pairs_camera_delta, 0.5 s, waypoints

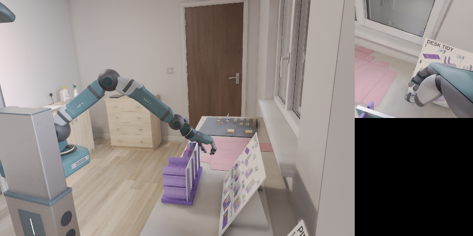R 157 167 1245, 26 76 59, 91 0 -41, 17, tips 15 31 124, 22 62 126, 4 63 126. Base. Camera 669, -5 -96 -28

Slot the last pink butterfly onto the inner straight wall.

position x=+0 y=+0 z=+1 rotation rx=-0.1 ry=+0.0 rz=+0.0 grip=+1 thumb thumb_x=+0 thumb_y=+1 thumb_z=+0 middle middle_x=+0 middle_y=+0 middle_z=+0 | base forward=+58 left=+0 turn_left=+0.3
